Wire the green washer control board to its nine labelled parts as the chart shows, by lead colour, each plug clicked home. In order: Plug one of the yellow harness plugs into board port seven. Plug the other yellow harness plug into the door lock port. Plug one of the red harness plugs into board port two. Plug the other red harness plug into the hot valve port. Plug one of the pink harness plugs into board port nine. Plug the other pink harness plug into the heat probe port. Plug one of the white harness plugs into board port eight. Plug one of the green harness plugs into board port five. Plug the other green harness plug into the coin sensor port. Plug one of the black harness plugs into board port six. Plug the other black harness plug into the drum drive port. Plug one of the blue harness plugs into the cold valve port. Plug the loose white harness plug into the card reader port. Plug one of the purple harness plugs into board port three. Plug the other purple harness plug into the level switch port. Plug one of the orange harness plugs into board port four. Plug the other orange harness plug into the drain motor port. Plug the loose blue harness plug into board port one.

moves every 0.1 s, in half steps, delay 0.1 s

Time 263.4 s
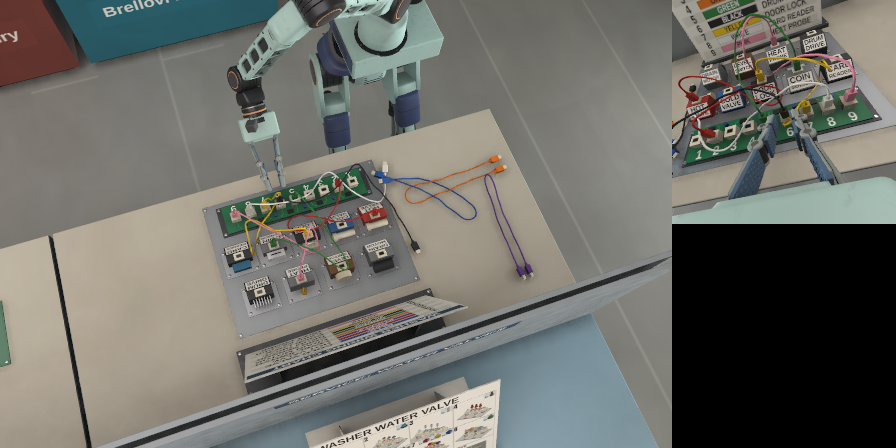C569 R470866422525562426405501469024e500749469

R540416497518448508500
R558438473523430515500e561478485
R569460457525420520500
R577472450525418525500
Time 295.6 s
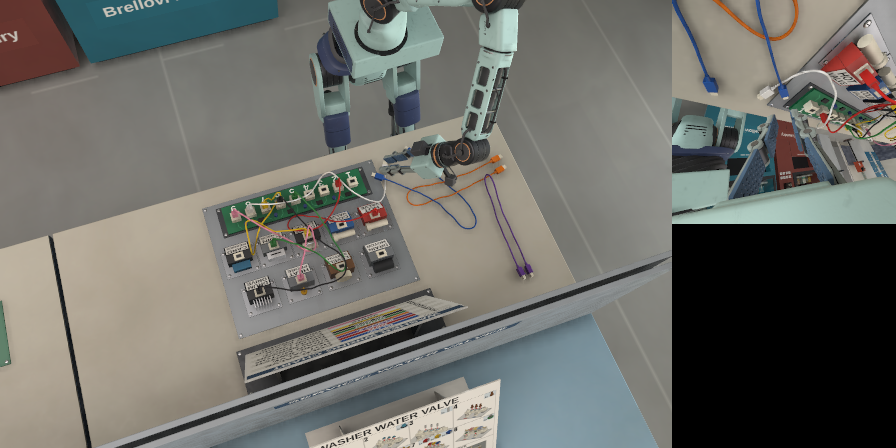C569 R548868431440576524463501407024e595750474

R497528499
R499514498
hold
hold
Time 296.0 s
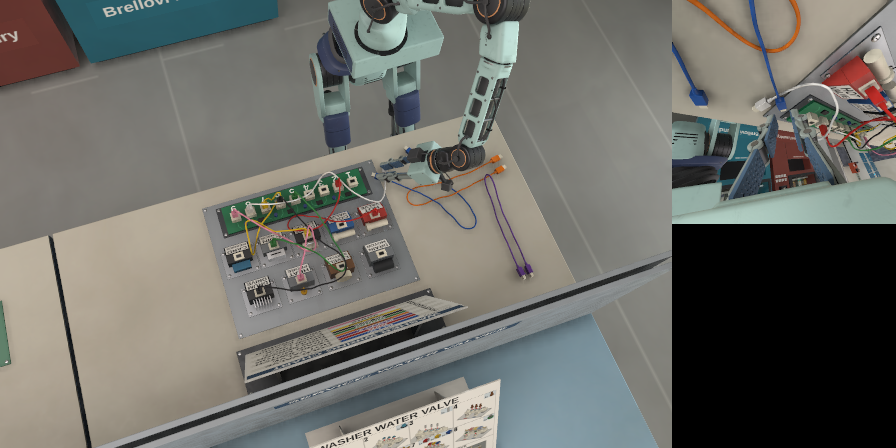C569 R546874430439576522466500406024e597754472

hold
R503502501500500500489
R506504500
R508508499
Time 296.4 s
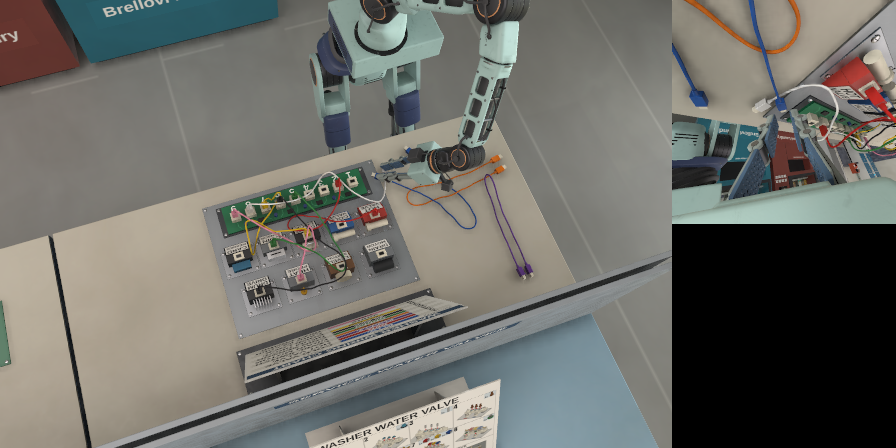C569 R547874430439576522466500406020e597754472

R508508499
R507508497
R507508497
R508508499
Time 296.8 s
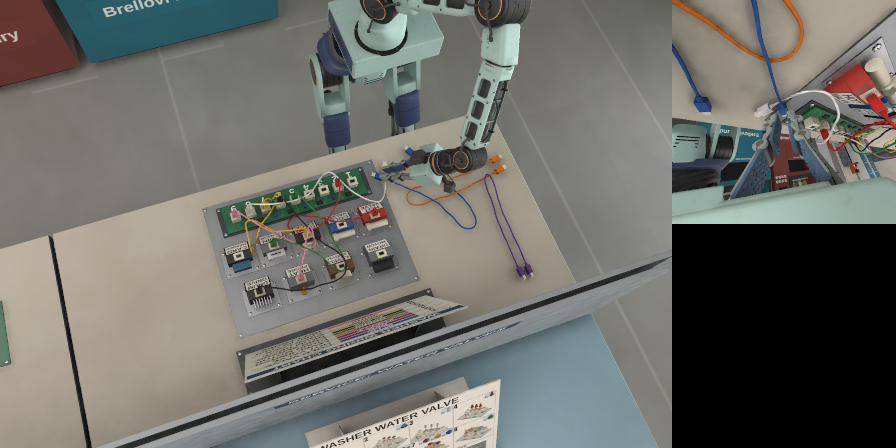C569 R549876429439576522466500406013e598756471

R508508499
R506510500
R502510499
R500510500
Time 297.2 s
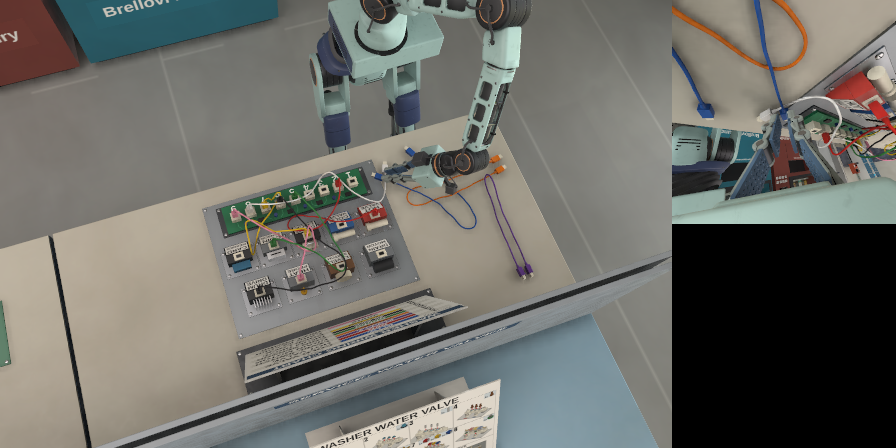C569 R550878429439576522466500406013e599758471

R500512500
R500512500
R500510500
R500508500
